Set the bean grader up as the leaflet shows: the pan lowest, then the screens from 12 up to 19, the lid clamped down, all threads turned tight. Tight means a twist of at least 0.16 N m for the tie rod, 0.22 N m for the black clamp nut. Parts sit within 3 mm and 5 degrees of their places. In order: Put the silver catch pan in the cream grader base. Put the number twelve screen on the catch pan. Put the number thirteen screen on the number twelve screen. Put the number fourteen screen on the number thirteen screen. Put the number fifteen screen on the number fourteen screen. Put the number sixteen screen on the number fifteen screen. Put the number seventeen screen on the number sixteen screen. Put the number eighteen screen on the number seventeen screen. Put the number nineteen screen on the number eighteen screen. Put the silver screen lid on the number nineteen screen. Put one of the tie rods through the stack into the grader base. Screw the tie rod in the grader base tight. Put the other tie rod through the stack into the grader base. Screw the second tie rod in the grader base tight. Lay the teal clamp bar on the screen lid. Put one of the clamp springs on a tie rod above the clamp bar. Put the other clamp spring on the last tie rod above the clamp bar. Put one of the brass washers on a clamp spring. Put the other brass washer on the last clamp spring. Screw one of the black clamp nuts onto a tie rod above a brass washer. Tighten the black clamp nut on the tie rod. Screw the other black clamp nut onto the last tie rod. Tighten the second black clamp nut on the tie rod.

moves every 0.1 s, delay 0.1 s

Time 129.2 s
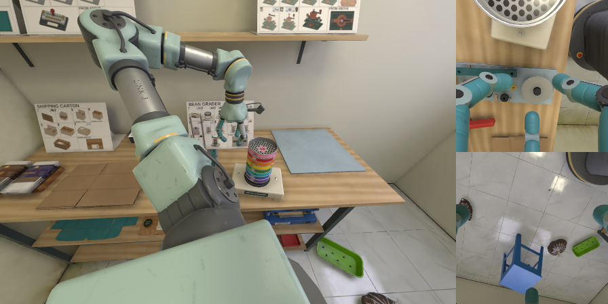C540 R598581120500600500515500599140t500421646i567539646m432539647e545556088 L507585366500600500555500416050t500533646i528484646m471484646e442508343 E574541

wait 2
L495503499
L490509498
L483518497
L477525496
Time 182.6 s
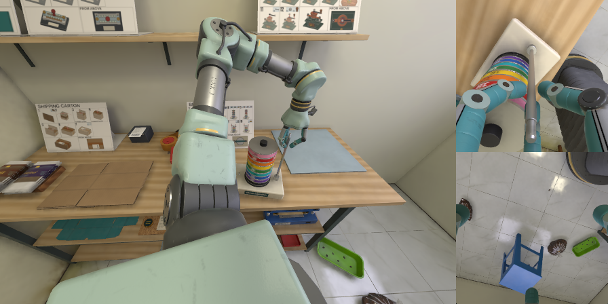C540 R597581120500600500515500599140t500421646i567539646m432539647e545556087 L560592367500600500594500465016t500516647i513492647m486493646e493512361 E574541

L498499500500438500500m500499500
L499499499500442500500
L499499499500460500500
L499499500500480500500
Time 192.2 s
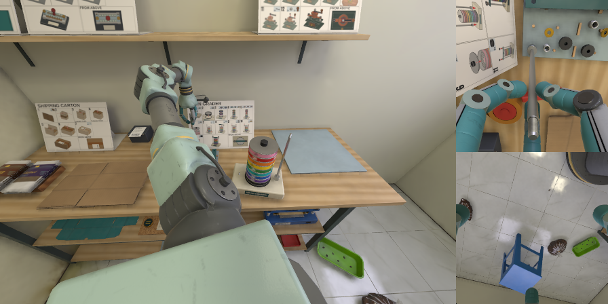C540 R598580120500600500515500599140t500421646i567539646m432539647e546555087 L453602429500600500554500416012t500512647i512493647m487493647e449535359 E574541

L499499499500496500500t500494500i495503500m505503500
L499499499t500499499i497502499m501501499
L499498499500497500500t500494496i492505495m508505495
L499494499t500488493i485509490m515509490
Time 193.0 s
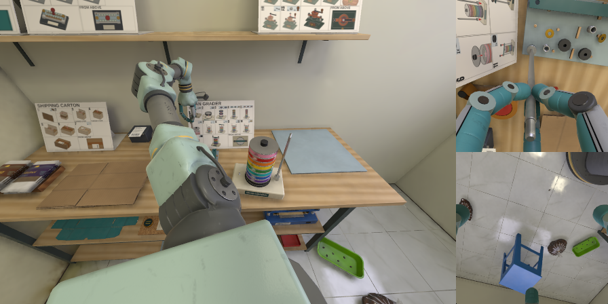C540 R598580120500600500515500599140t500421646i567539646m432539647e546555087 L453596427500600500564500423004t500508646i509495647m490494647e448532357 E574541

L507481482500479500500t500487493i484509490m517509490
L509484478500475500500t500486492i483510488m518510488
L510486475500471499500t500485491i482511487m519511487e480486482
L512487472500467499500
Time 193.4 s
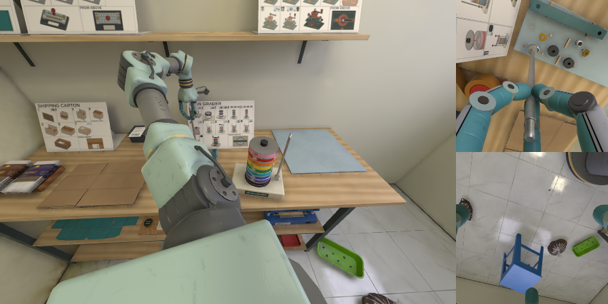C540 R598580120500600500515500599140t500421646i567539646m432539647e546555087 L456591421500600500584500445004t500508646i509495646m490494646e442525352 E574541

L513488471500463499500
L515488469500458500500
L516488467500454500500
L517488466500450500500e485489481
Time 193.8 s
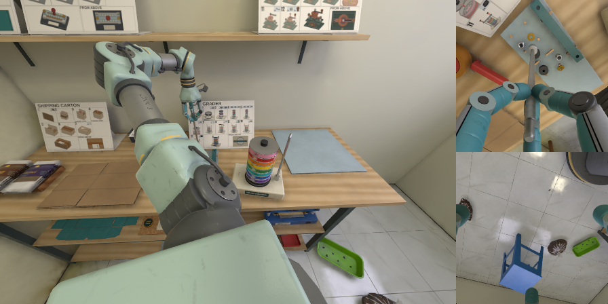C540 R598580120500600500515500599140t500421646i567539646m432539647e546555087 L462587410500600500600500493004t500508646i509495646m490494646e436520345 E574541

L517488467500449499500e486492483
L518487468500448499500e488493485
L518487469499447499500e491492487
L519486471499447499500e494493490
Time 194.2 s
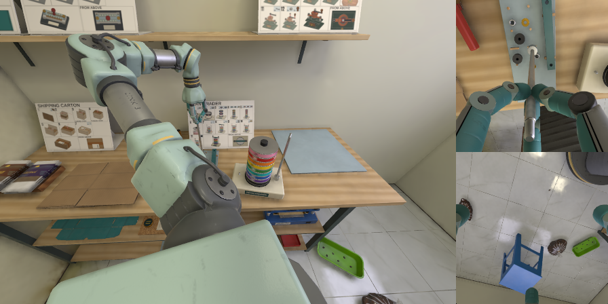C540 R598580120500600500515500599140t500421646i567539646m432539647e546555087 L467584400500600501588500547004t500508646i509495646m490494646e432517340 E574541

L519485472499447500500e496493491
L520483474500448500500
L521483476500448500500
L523482478500448499500
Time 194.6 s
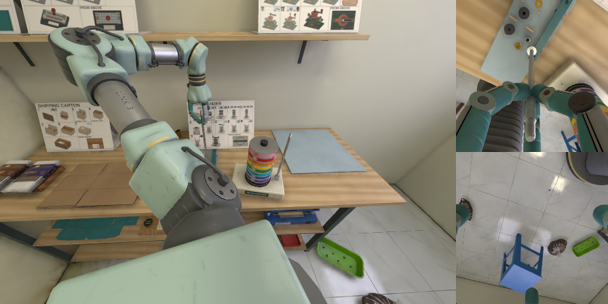C540 R598580120500600500515500599140t500421646i567539646m432539647e546555087 L476578389500600501533500594004t500508646i509495646m490494646e430514336 E574541

L524483479499447499500e503496501
L526483480499447499500e506497504
L529485482500448500500e509498508
L532489485500448500500e512500512
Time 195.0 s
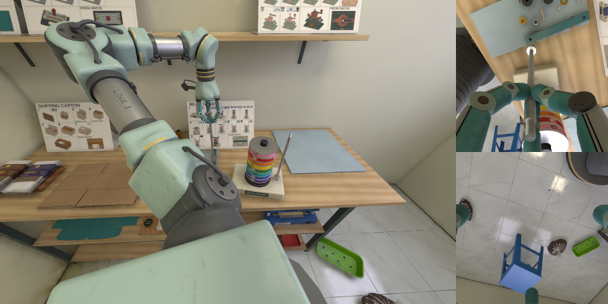C540 R598580120500600500515500599140t500421646i567539646m432539647e546555087 L486572382500600500469500595004t500508646i509495646m490494646e432512337 E574541

L534493487500449500500
L535499489499451499500
L534505490499454499500
L531510493500458499500
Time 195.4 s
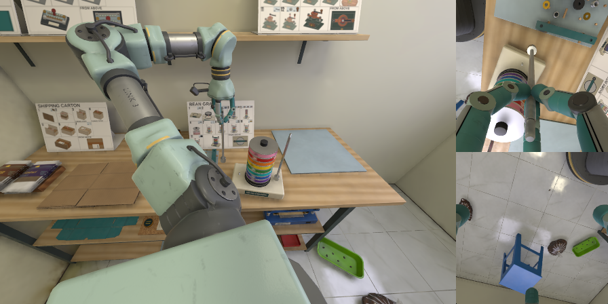C540 R598581120500600500515500599140t500421646i567539646m432539647e545555088 L497571378500600500424500565004t500508646i509495646m490494646e436513341 E574541

L527514495500462500500
L523518496500467500500e513519520
L518520497500472499500
L512521498500477499500t500486492i481510487m519510487
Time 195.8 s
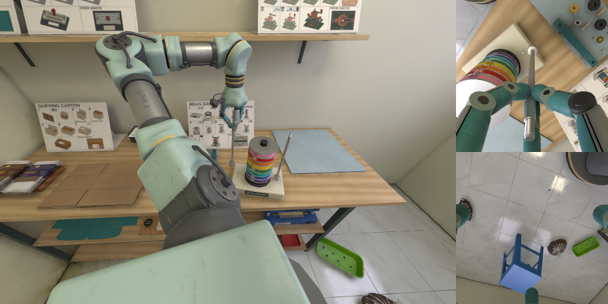C540 R598581120500600500515500599140t500421646i567539646m432539647e545555087 L508578376500600500402500520004t500508646i509495646m490494646e442520350 E574541

L507519499500481499500
L503514499500488500500
L500509499
L499504499
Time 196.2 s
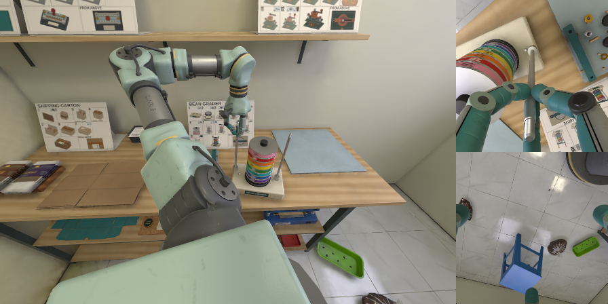C540 R598580120500600500515500599140t500421646i567539646m432539647e545555087 L510584376500600500400500502004t500508646i509495646m490494646e443524352 E574541

hold
hold
hold
L501499499
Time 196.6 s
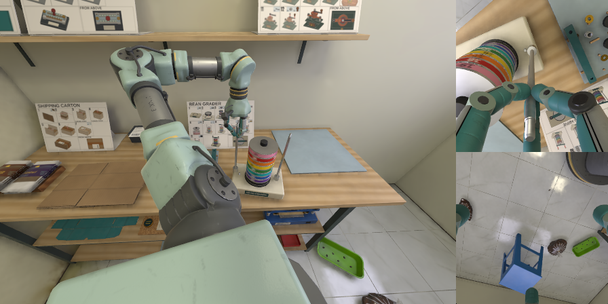C540 R598581120500600500515500599140t500421646i567539646m432539647e545555087 L510585376500600500400500502004t500508646i509495646m490494646e443524353 E574541

L503500499
L505501498
L506502498
L507502498
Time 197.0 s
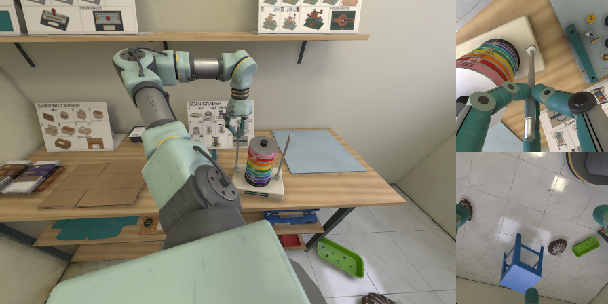C540 R598581120500600500515500599140t500421646i567539646m432539647e545555087 L512586375500600500400500502004t500508646i509495646m490494646e445525354 E574541

L507502498
L506501499
L505501499
L503500499
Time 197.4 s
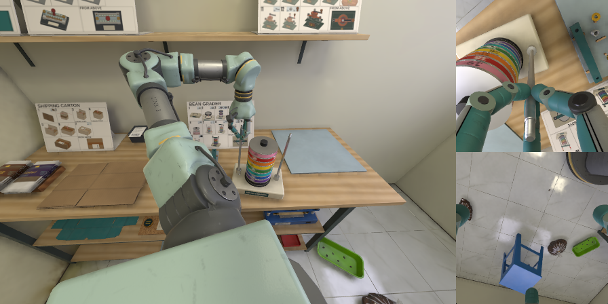C540 R598580120500600500515500599140t500421646i567539646m432539647e545555087 L514587375500600500400500502004t500508646i509495646m490494646e446526355 E574541

hold
hold
hold
hold
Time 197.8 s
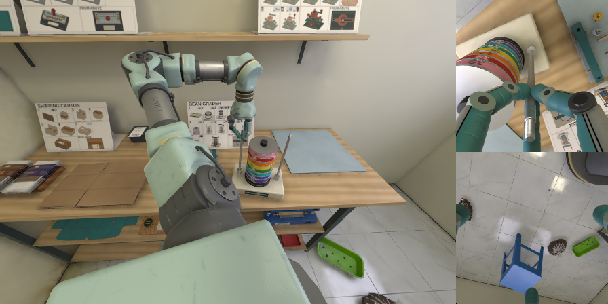C540 R598580120500600500515500599140t500421646i567539646m432539647e545555087 L515588375500600500400500502004t500508646i509495646m490494646e447526356 E574541

hold
L499499500
L499500500
L499501500
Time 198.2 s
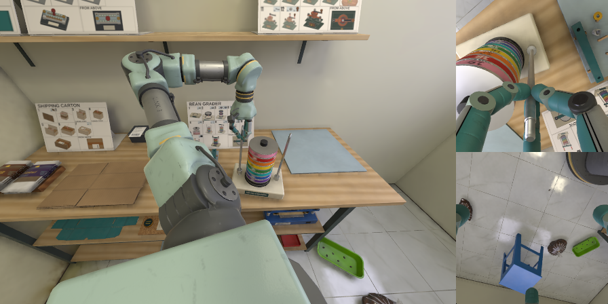C540 R598581120500600500515500599140t500421646i567539646m432539647e545555087 L515588375500600500400500502004t500508646i509495646m490494646e447526356 E574541

L499502499
hold
hold
hold
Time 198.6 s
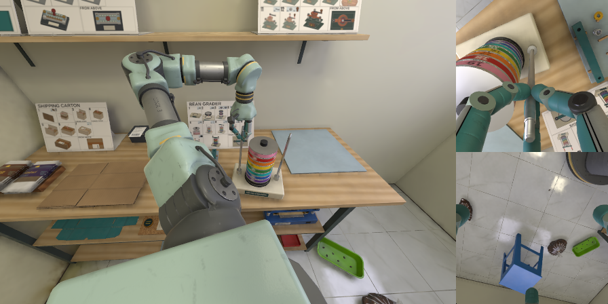C540 R598581120500600500515500599140t500421646i567539646m432539647e545555088 L515588375500600500400500502004t500508646i509495646m490494646e447527356 E574541

hold
L501500500500524500500
L504500499500548500500
L505500499500565500500
L504500499500561500500e505497502
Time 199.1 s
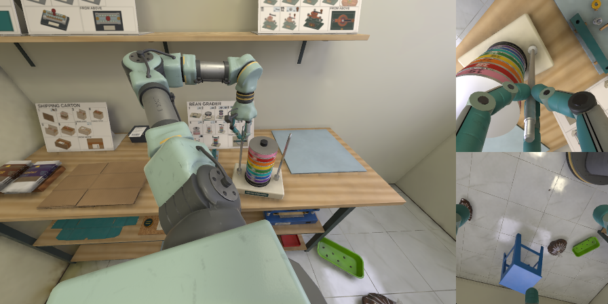C540 R598581120500600500515500599140t500421646i567539646m432539647e545555087 L516588375500600500404500527004t500508646i509495646m490494646e448526356 E574541

L501498499500521500500
L498498499500475499500
L494498500500443499500
L492498501500437500500
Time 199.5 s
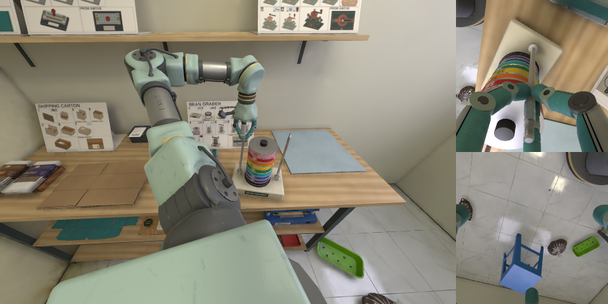C540 R598581120500600500515500599140t500421646i567539646m432539647e545556087 L517589374500600500419500558004t500508646i509495646m490494646e449526356 E574541

L494498501500455500500
hold
L499498500500494500500t499486493m520509488
hold
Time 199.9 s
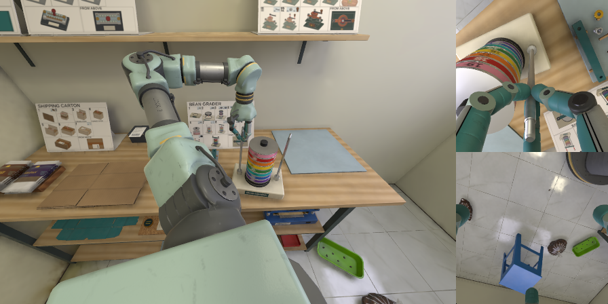C540 R598581120500600500515500599140t500421646i567539646m432539647e545556087 L515589375500600500400500503004t500508646i509495646m490494646e447527356 E574541

hold
L499500499
L498502498
L498503498500505500500
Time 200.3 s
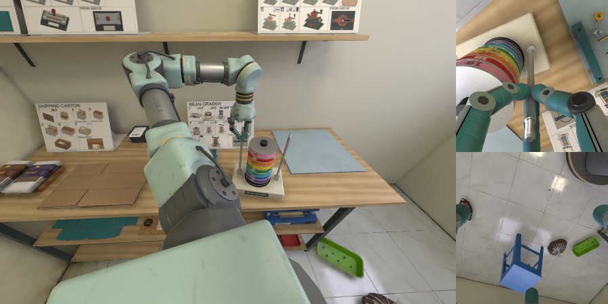C540 R598581120500600500515500599140t500421646i567539646m432539647e545556087 L515589375500600500400500502004t500508647i509495646m490494646e447527356 E574541

L499503499500513500500
L499501500500532500500
L499500500500551500500e501497499
L500499500500564500500
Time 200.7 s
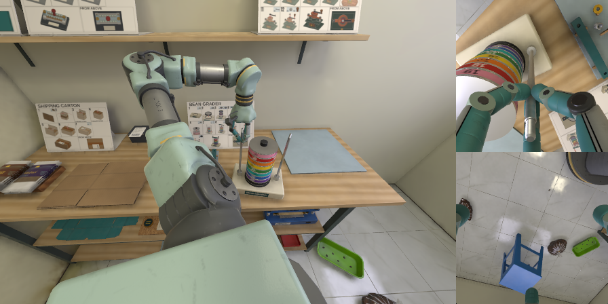C540 R598581120500600500515500599140t500421646i567539646m432539647e545556087 L515591375500600500404500527004t500508647i508494646m490494646e448526356 E574541

L500499500500568500500
L500499500500569500500
L500499500500569499500
L500499499500569499500e502495499
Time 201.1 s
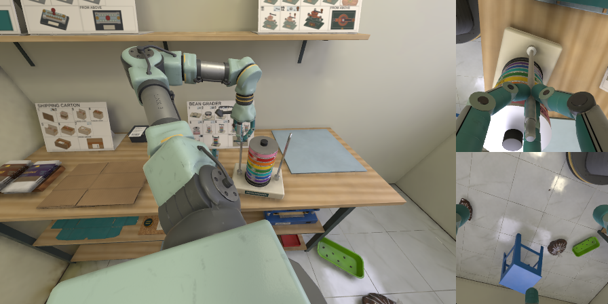C540 R598580120500600500515500599140t500421646i567539646m432539647e545555087 L515590375499600500447500585004t500508647i508494646m490494646e448523355 E574541

L500499499500569500500
L501499499500569500500
L501499498500569500500
L500499498500569500500
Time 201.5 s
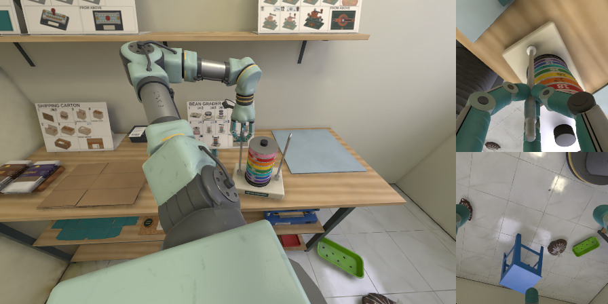C540 R598580120500600500515500599140t500421646i567539646m432539647e545555087 L515590375500600500530500595004t500508647i508494646m490494646e449521354 E574541

L500499498500569500500t499486492m520509487e502497500
L500499498500569500500
L500499498500569500500
L499499498500569500500
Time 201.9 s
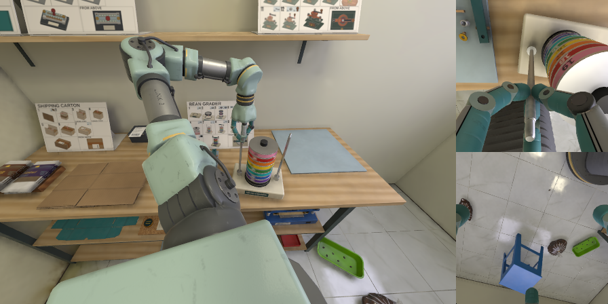C540 R598581120500600500515500599140t500421646i567539646m432539647e545555087 L516591375500600500592500539004t500508647i509494646m490494646e450519354 E574541

L499499498500569500500
L499499498500569500500
L499499498500569500500e500498499
L498499498500569500500t499487492i482512487m520509487
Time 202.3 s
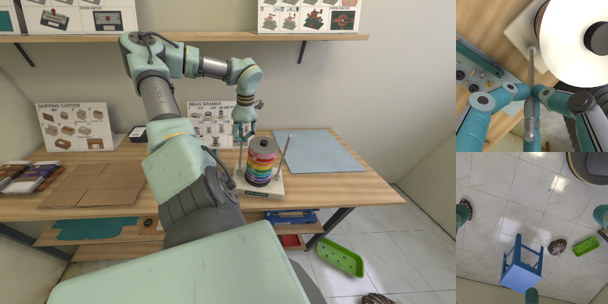C540 R598581120500600500515500599140t500421646i567539646m432539647e545556087 L516591375500600500589500455004t500508646i509494646m490494646e450516353 E574541

L498499498500569500500
L498499499500569500500
L498499499500569500500
L498499499500568500500e501499500
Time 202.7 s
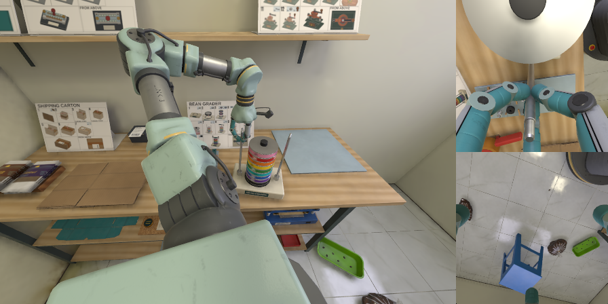C540 R598580120500600500515500599140t500421646i567539646m432539647e545555087 L516591374500600500524500403004t500508646i509494646m490494646e451515353 E574541

L498499499500565500500t499487493
L499499500500545500500t499487493m521508487
L499499500500522500500t499487493
Lt499487493
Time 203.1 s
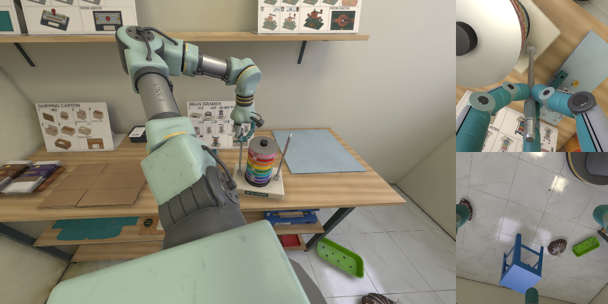C540 R598581120500600500515500599140t500421646i567539646m432539647e545556087 L515591374500600500449500414004t500508646i509494646m490494646e450514352 E574541

L499499499500501500500t499487492
Lt499487492
L499500499500499500500t499490495i486509491m516506491
L499499500500492500500t500497498i495503497m506502497
L499499500500482500500t500501500i501500500m499500500
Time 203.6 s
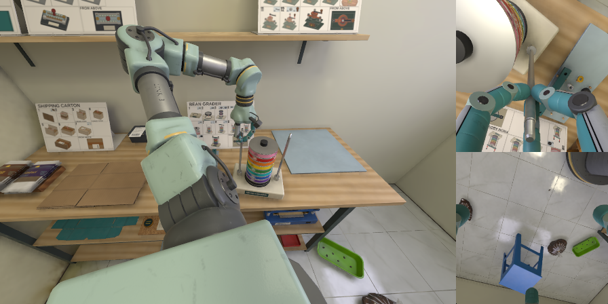C540 R598581120500600500515500599140t500421646i567539646m432539647e545556087 L515591374500600500445500416004t500508646i509494646m490494646e451514352 E574541

L500500501500463500500t500502500i502499500m498499500
L500500501500447500500t500503500i502498500m497499500
L499500501500436500500t500504500i503497500m497498500e499507503
L499499500500433499500t500506500i503498500m496498500
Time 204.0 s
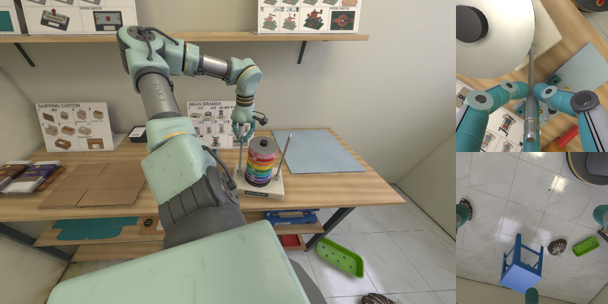C540 R598581120500600500515500599140t500421646i567539646m432539647e545556088 L515591375500600500491500400010t500511647i511493647m487492647e451515353 E574541

L499499500500432499500m499499500
L499498500500432500500
L499499500500431500500
L499499499500431500500m500501500
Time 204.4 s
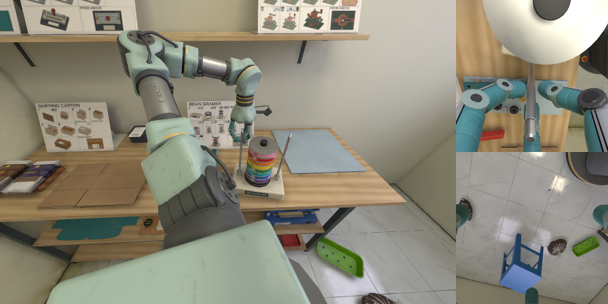C540 R598580120500600500515500599140t500421646i567539646m432539647e545555087 L515591375500600500561500421017t500516647i514492647m485491647e450516353 E574541

L499499499500431500500e498506502
L498499500500432500500
L499499500500432500500
L499499500500432500500
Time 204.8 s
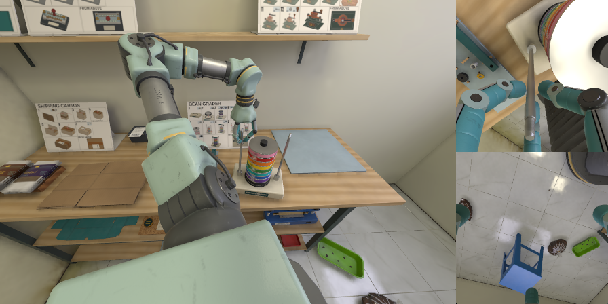C540 R598581120500600500515500599140t500421646i567539646m432539647e545555087 L515591375500600500600500505017t500517647i514492647m485492647e449518354 E574541

L499499499500432500500e499507503
L499499499500432500500
L499499500500432500500
L498499500500431500500
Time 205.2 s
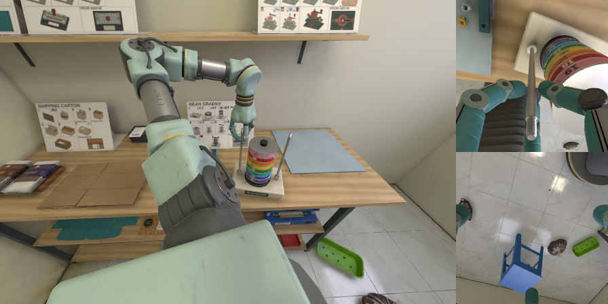C540 R598581120500600500515500599140t500421646i567539646m432539647e545556087 L515591375500600500570500572017t500517647i514492647m485492647e449520354 E574541

L499499500500431500500e499509503
L499499499500432500500
L499499499500432500500
L499499500500432500500
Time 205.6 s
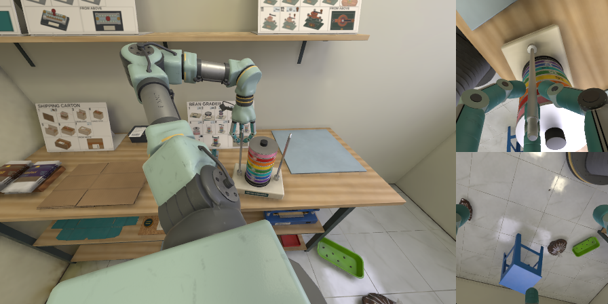C540 R598581120500600500515500599140t500421646i567539646m432539647e545556087 L515591375500600500480500598017t500517647i514492647m485492647e448523355 E574541

L499499500500431500500
L499499500500431500500e500511504
L499499500500432500500
L499499499500432500500
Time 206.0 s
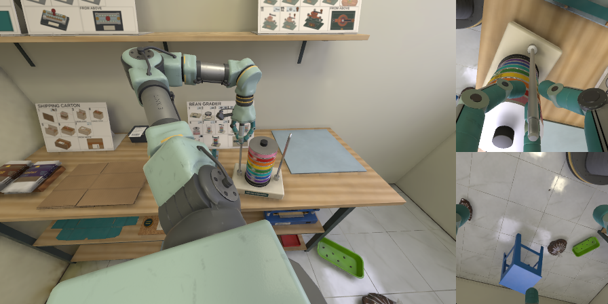C540 R598581120500600500515500599140t500421646i567539646m432539647e545555087 L515591375500600500418500558017t500517647i514492647m485492647e448525356 E574541

L499499499500432500500
L499499500500435500500
L499499500500455500500
hold
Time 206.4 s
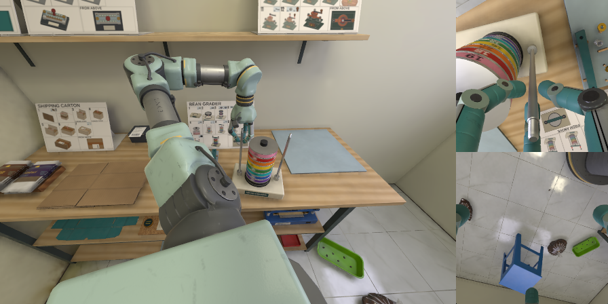C540 R598581120500600500515500599140t500421646i567539646m432539647e545555087 L515591375500600500405500469017t500517647i514492647m485492647e447529357 E574541

hold
hold
hold
L499499499500509500500t500495500i496503500m505502500
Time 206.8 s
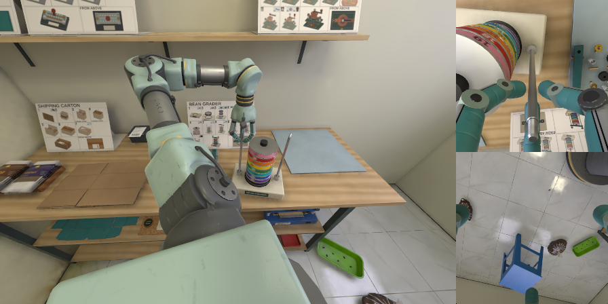C540 R598581120500600500515500599140t500421646i567539646m432539647e545555087 L515591375500600500409500459017t500517647i514492647m485492647e447529357 E574541

L499499499500520500500
L499499499500538500500t500495500i496503500m505502500e501498500
L499499500500554500500t500495500i495503500m505503500
L499499500500564500500t500499500i495503500m501500500
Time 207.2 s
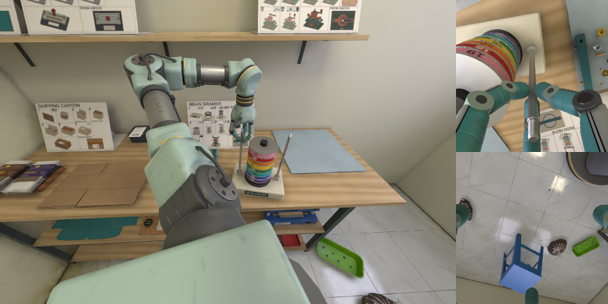C540 R598581120500600500515500599140t500421646i567539646m432539647e545556087 L515591375500600500400500499008t500512647i510495647m489494647e448528357 E574541

L499499500500568500500t500500499i497502499m500500499
L499499500500568500500t500492496i491506494m511505494
L499499500500568500500t500484491i483511487m519511487e502493498
L499499500500568500500t500479488i478515482m525514483
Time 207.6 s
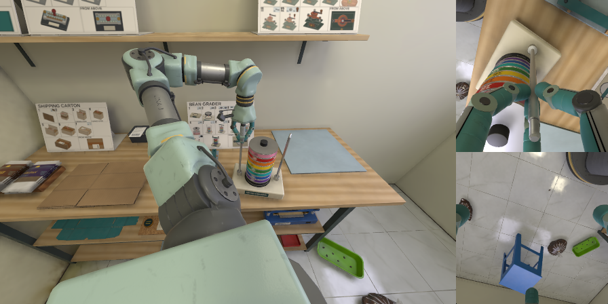C540 R598581120500600500515500599140t500421646i567539646m432539647e545556088 L515591375500600500426500567005t500512647i507494647m490495646e448525356 E574541

L499499500500569500500
L499498500500569500500
L499498500500569500500i480516483m522513484e501495499
L500498500500568500500
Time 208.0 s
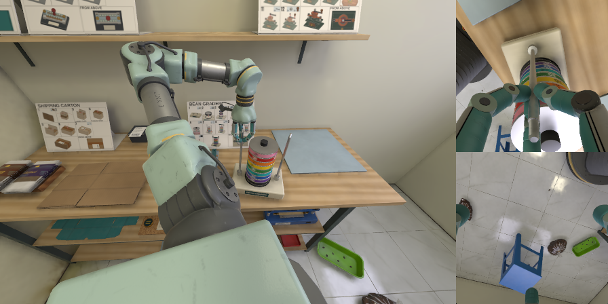C540 R598580120500600500515500599140t500421646i567539646m432539647e545555087 L515591375500600500502500600004t500511646i507494646m492495646e449522355 E574541

L500498500500568500500
L500498499500568500500
L500498499500569499500
L500498499500569500500e501496498
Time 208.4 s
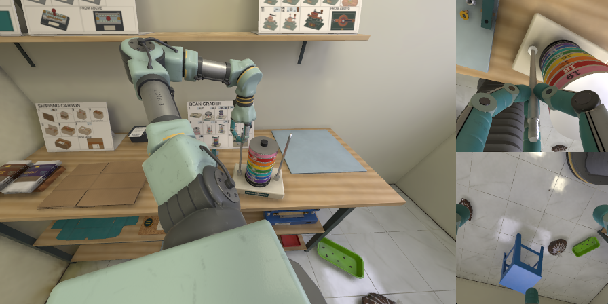C540 R598581120500600500515500599140t500421646i567539646m432539647e546556087 L515591375500600500583500555004t500511646i507494646m492495646e450519354 E574541

L500498499500569500500i480517483
L500498499500568500500
L500498498500568500500
L500498498500568500500
